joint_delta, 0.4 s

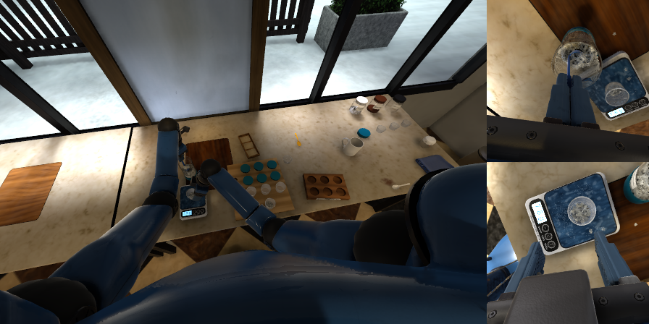R joints -36 15 87 17 -84 -43, 460 139 159, 7 41 -91, 98 -17 0, 66. L joints -3 34 65 -6 -98 134, 641 209 188, 3 10 -99, -74 -67 -9, 6. Torso joints 770. Base. Head -10 57. Camera 100 -13 922, 53 -10 -84, -18 -98 0

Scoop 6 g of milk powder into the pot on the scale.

R500500500500500500500 L546424645584519477494 B500500500 E500500
